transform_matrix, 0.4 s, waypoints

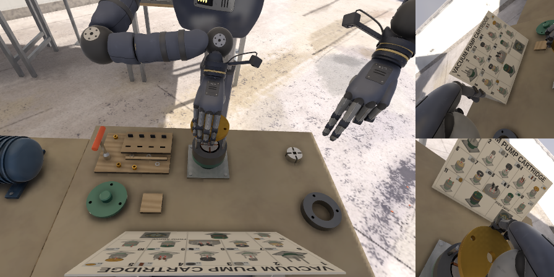R 398 79 1021, -3 -1 -100, 100 9 -3, 96, tips 15 -2 125, 21 116 117, 4 117 118, -13 114 118, -28 109 99. L 422 371 1150, 0 0 -100, -91 42 0, 96, tips 15 12 123, 24 -105 124, 6 -106 126, -10 -40 66, -21 -39 60. Base. Camera 864 145 1490, -65 -11 -75, -23 97 6
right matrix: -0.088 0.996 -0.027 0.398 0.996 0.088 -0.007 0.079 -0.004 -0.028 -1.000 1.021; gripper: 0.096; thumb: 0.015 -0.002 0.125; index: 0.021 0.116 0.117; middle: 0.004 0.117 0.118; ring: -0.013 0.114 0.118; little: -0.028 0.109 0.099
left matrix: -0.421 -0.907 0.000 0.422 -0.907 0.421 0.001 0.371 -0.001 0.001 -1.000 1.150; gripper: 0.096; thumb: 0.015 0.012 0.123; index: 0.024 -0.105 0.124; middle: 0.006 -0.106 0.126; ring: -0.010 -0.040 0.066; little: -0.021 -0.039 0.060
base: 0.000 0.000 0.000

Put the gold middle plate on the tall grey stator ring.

right matrix: -0.089 0.996 -0.027 0.393 0.996 0.089 -0.009 0.082 -0.007 -0.027 -1.000 1.010; gripper: 0.089; thumb: 0.014 0.039 0.124; index: 0.019 0.095 0.123; middle: 0.006 0.104 0.121; ring: -0.010 0.105 0.121; little: -0.028 0.111 0.098
left matrix: -0.421 -0.907 0.000 0.421 -0.907 0.421 0.001 0.370 -0.001 0.001 -1.000 1.150; thumb: 0.015 0.013 0.123; index: 0.023 -0.105 0.125
